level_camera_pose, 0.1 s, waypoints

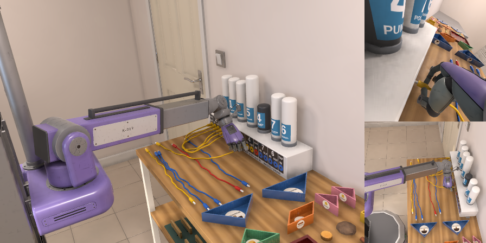R 177 738 1388, 15 97 17, 31 12 -94, 0, tips 19 36 104, 22 58 104, 7 33 70, -8 29 64, -17 31 56. Base. Camera 767, -4 38 92, 99 11 0
R544685597515597517531512406000t500500500i500500500m500500500r500500500l500500500 B500500500

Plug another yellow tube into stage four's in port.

R545684597t503516490i500485490m500499499r500500499l501500500
